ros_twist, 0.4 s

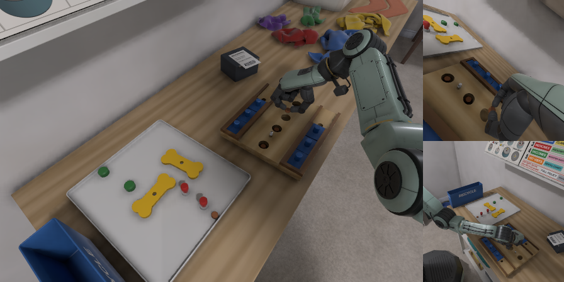R 591 -444 57, 0 0 -100, 96 29 0, 3, tips 22 39 129, 24 69 131, 8 52 83, -13 50 74. Base. Camera 362 101 573, 47 -42 -78, -69 -72 -3

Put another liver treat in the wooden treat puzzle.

twist: {linear: {x: -0.001, y: 0.004, z: -0.065}, angular: {x: 0.00, y: 0.00, z: 0.00}}
gripper: {position: 0.000}
thumb: {thumb_x: 0.000, thumb_y: 0.000, thumb_z: 0.000}
index: {index_x: 0.000, index_y: 0.000, index_z: 0.000}
middle: {middle_x: 0.000, middle_y: 0.000, middle_z: 0.000}
ring: {ring_x: 0.000, ring_y: 0.000, ring_z: 0.000}
cmd_vel: {linear: {x: 0.000, y: 0.000}, angular: {z: 0.000}}
